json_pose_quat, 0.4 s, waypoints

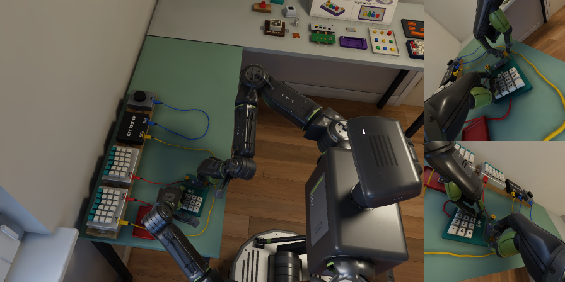R 413 -146 50, 2 0 -100, 90 -44 2, 7, tips 14 36 123, 24 58 125, 6 58 125, -10 43 56, -22 42 51. L 508 -63 12, -1 -10 -99, 6 99 -10, 0, tips 33 -78 94, 29 -110 121, 6 -40 64, -10 -38 59, -22 -38 55. Base. Camera 379 390 1140, 3 -55 -84, -99 -12 4
{"right": {"position": [0.413, -0.146, 0.050], "rotation": [0.005, 0.847, 0.531, 0.010], "gripper": 0.007, "thumb": [0.014, 0.036, 0.123], "index": [0.024, 0.058, 0.125], "middle": [0.006, 0.058, 0.125], "ring": [-0.010, 0.043, 0.056], "little": [-0.022, 0.042, 0.051]}, "left": {"position": [0.508, -0.063, 0.012], "rotation": [0.001, -0.031, -0.998, 0.052], "gripper": 0.000, "thumb": [0.033, -0.078, 0.094], "index": [0.029, -0.110, 0.121], "middle": [0.006, -0.040, 0.064], "ring": [-0.010, -0.038, 0.059], "little": [-0.022, -0.038, 0.055]}, "base": [0.000, 0.000, 0.000]}

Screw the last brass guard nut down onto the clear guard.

{"right": {"position": [0.415, -0.146, 0.048], "rotation": [0.020, 0.995, 0.095, -0.010], "gripper": 0.000, "thumb": [0.015, 0.050, 0.119], "index": [0.022, 0.052, 0.123], "middle": [0.006, 0.050, 0.121]}, "left": {"position": [0.506, -0.062, -0.004], "rotation": [0.000, -0.030, -0.999, 0.020], "thumb": [0.033, -0.079, 0.094], "index": [0.027, -0.102, 0.124], "little": [-0.022, -0.038, 0.054]}}
